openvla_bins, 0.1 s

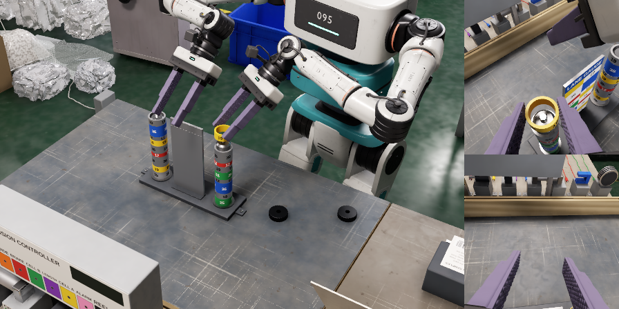R -160 -97 1582, -50 87 3, -72 -43 55, 63. L -22 -63 1594, -65 73 20, -42 -56 71, 46. Base. Camera 1187, 1 -79 -62

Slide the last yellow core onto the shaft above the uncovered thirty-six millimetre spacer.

128 128 128 128 128 128 125 128 130 130 128 128 128 80 128 128 128
